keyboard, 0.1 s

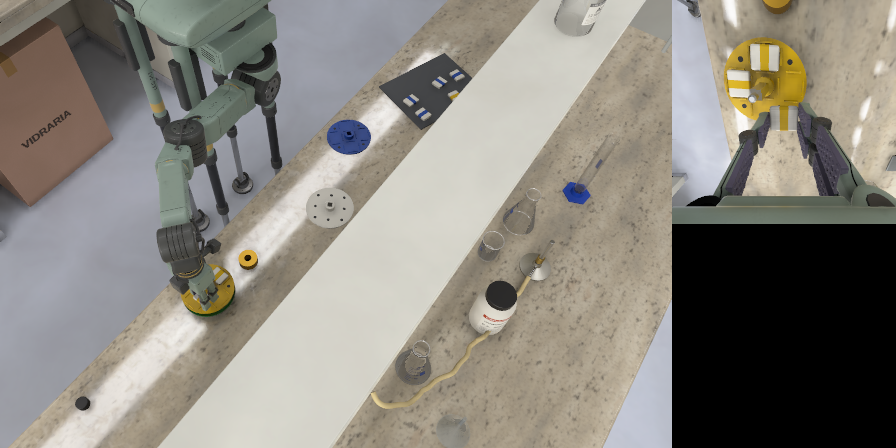R -284 1217 543, 0 100 1, 81 0 -58, 35. Base. Camera 2219, 2 86 52, 100 -2 0

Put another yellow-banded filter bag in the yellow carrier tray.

> a7 f3 w4 x2
